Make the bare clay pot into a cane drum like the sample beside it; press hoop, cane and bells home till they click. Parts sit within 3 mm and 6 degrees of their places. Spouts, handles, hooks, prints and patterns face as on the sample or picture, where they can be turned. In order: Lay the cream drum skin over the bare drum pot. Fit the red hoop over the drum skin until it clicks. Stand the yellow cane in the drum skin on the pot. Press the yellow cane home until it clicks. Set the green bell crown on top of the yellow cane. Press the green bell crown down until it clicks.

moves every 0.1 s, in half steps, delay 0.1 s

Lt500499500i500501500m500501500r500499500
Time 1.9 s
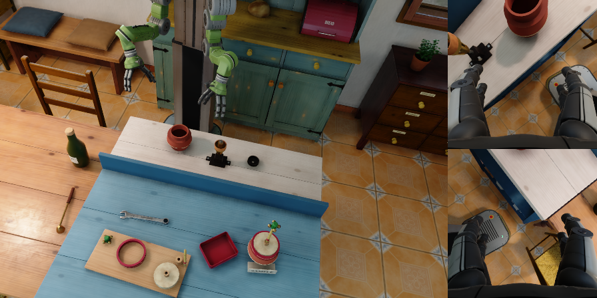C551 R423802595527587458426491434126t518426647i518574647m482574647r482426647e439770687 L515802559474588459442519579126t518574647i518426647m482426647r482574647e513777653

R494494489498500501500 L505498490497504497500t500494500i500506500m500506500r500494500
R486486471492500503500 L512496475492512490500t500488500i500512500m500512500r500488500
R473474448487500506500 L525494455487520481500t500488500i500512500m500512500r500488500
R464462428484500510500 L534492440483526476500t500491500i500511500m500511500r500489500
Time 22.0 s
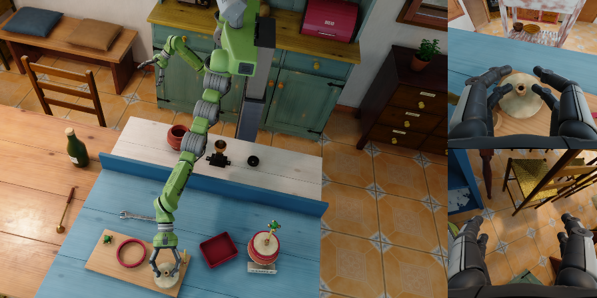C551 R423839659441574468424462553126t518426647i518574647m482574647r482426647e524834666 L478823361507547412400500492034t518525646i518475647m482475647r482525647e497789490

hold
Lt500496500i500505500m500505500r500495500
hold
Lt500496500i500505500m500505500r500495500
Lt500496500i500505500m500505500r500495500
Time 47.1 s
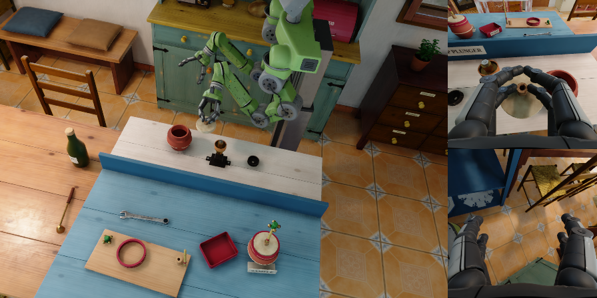C551 R485820647441574468424463552126t518426647i518574647m482574647r482426647e585815655 L509791531476551417405502530000t518508646i518495646m482484646r482516646e581805556

L463502496499506503500
L446504496499508503500
L437506494499510503500
L435506495499510503500
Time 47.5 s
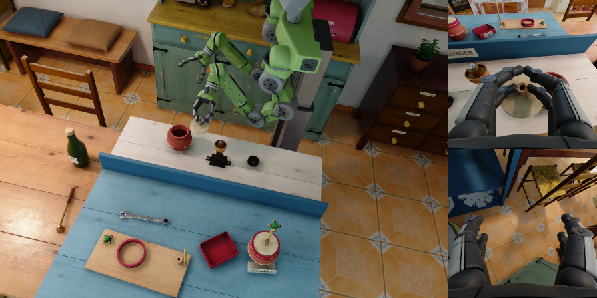C551 R485820647441574468424462552126t518426647i518574647m482574647r482426647e585815655 L500792530472550418406502533000t518508646i518495646m482484646r482516646e576807558

L435504495497510503500
L435504495497510503500
L437506494499512503500
L446514496499510503500
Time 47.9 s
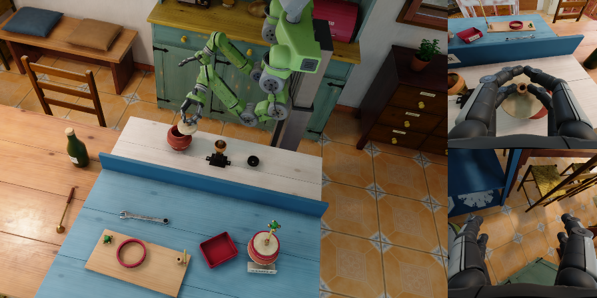C551 R485820647441574468424462552126t518426647i518574647m482574647r482426647e585815655 L486793528466548419408501539000t518508646i518495646m482484646r482516646e567809560

L456524496499508504500
L476530498i500504498
L496532499
L504530501
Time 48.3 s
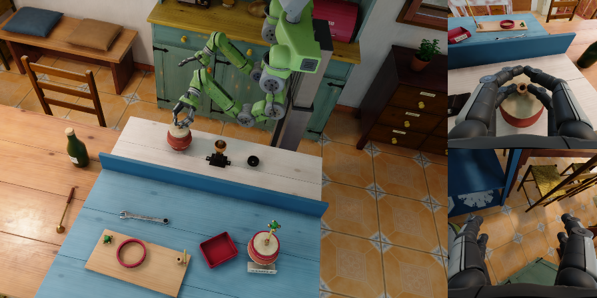C551 R485820647442574468423463552126t518426647i518574647m482574647r482426647e585815655 L477799528462547420410500543000t518508646i518495646m482484646r482516646e563811560

L503524501500502500500
L502514499
hold
hold
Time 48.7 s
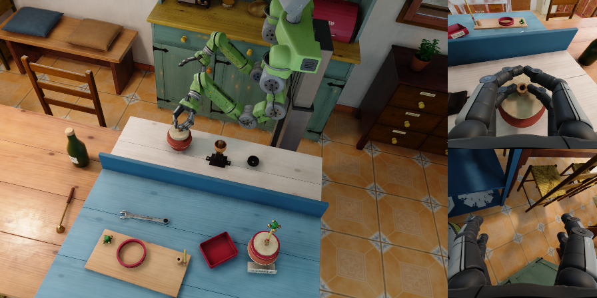C551 R485820647441574468424462552126t518426647i518574647m482574647r482426647e585815655 L478803528461547421410500544000t518508646i518495646m482484646r482516646e566813560

hold
hold
hold
hold
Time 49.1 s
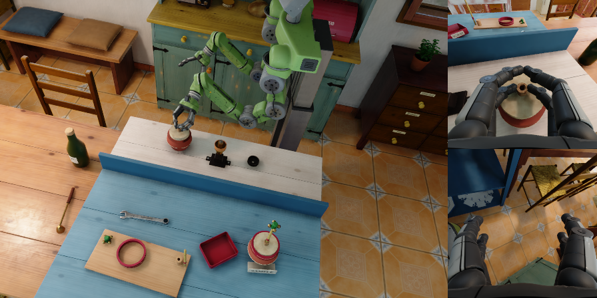C551 R485820647441574468424463552126t518426647i518574647m482574647r482426647e585815655 L478803528461547421410500544000t518508646i518495646m482484646r482516646e566813560

hold
hold
hold
hold
hold
hold
hold
hold
hold
hold
hold
Li500503499
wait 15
L501498497t500500499i500501499m500503499r500497499
Lt500509501i500491501m500496500r500504500
Lt500518501i500480501m500489501r500511501
Lt500520501i500476501m500487501r500513501
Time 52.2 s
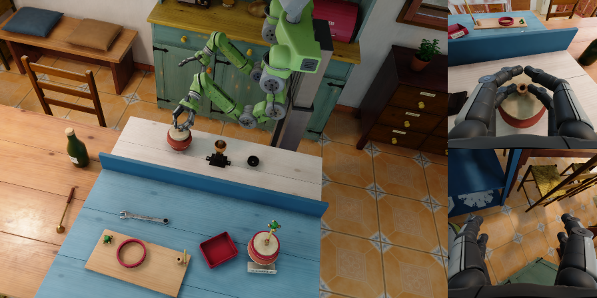C551 R485820647441574468424463552126t518426647i518574647m482574647r482426647e585815655 L478803527461547421410500544005t518512646i518491646m482483646r482517646e566813560

Li500482500m500489500
Lr500506500
L503500501
Lt500501500
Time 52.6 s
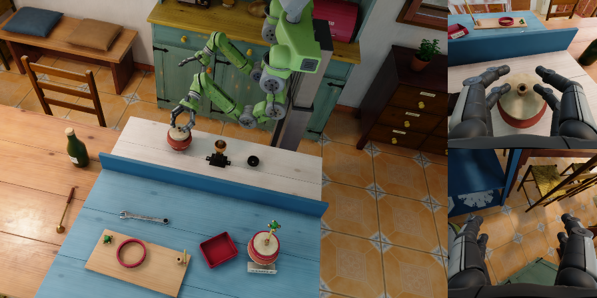C551 R485820647441574468424463552126t518426647i518574647m482574647r482426647e585815655 L478803527461547421410500544042t518529647i518471647m482471647r482529647e566813560

hold
hold
L503476503
L506456506
L507448508
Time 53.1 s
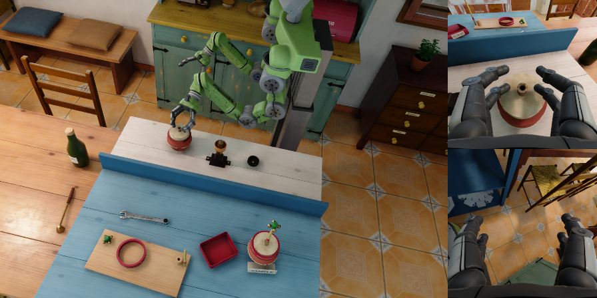C551 R485820647442574468424463552126t518426647i518574647m482574647r482426647e585815655 L478802528461547421410500544044t518530647i518470647m482470646r482530647e565812560

L506454506
L503472503
L503490501
hold
